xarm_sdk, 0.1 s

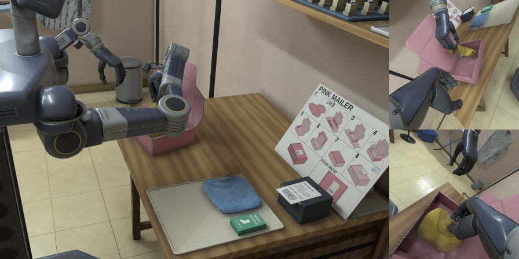R 448 194 946, 1 -3 -100, -22 97 -3, 13, tips 16 34 124, 18 62 125, 4 61 124, -12 61 121, -27 59 109. L 313 378 959, -1 0 -100, -85 53 0, 35, tips 15 -22 124, 21 -71 125, 4 -72 125, -12 -72 122, -28 -74 109. Base. Camera 47 -1132 1596, 34 81 -49, 93 -36 5
right.set_servo_cartesian([447.7, 194.1, 945.7, -178.2, 0.0, -167.1])
right.set_gripper_position(115)
right.move_thumb(15.7, 33.8, 124.2)
right.move_index(17.8, 62.3, 125.0)
right.move_middle(3.7, 61.3, 124.4)
right.move_ring(-12.0, 61.3, 120.9)
right.move_little(-27.5, 58.6, 109.0)
left.set_servo_cartesian([312.6, 377.8, 959.1, 179.8, -0.4, -122.1])
left.set_gripper_position(311)
left.move_thumb(15.0, -21.5, 124.4)
left.move_index(21.0, -71.4, 125.0)
left.move_middle(3.9, -71.8, 125.0)
left.move_ring(-12.3, -71.7, 121.8)
left.move_little(-27.5, -74.2, 109.3)
base.move(0.0, 0.0, 0.0)

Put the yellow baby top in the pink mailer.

right.set_servo_cartesian([443.2, 214.5, 926.1, -176.3, -0.3, -167.1])
right.set_gripper_position(0)
right.move_thumb(17.0, 73.9, 103.2)
right.move_index(19.7, 38.8, 115.1)
right.move_middle(4.7, 50.7, 120.1)
right.move_ring(-11.7, 59.1, 120.2)
right.move_little(-27.6, 58.7, 109.1)
left.set_servo_cartesian([312.5, 377.8, 959.1, 179.9, -0.3, -122.1])
left.set_gripper_position(309)
left.move_thumb(14.9, -21.6, 124.3)
left.move_index(20.8, -71.8, 125.2)
left.move_ring(-12.8, -71.5, 121.6)
left.move_little(-27.5, -74.1, 109.3)
base.move(0.0, 0.1, 0.0)
